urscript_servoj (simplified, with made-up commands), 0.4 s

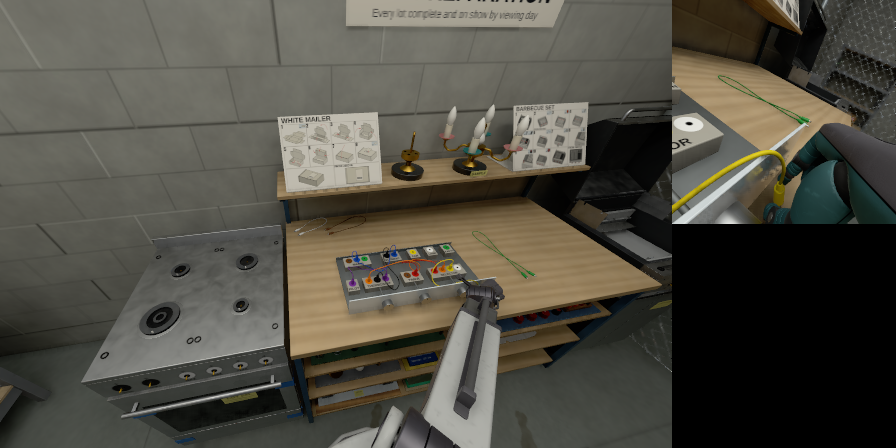R joints 51 74 54 -25 -23 51, 472 -536 30, 32 -18 -93, 18 -95 25, 7, tips 15 29 122, 15 67 123, 7 36 87, -8 31 78, -18 32 70. Torso joints 692. Base. Camera 37 149 826, 77 -18 -61, -23 -97 0
servoj([0.8860, 1.2916, 0.054, -0.4443, -0.4045, 0.8851])
rq_move(236)
set_thumb([0.015, 0.029, 0.122])
set_index([0.015, 0.067, 0.123])
set_middle([0.007, 0.036, 0.087])
set_ring([-0.008, 0.031, 0.078])
set_little([-0.018, 0.032, 0.070])
set_torso([0.692])
set_base([0.000, 0.000, 0.0000])

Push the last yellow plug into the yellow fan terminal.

servoj([0.8850, 1.2927, 0.054, -0.4434, -0.4062, 0.8842])
rq_move(255)
set_thumb([0.015, 0.035, 0.121])
set_index([0.016, 0.062, 0.122])
set_ring([-0.008, 0.030, 0.077])
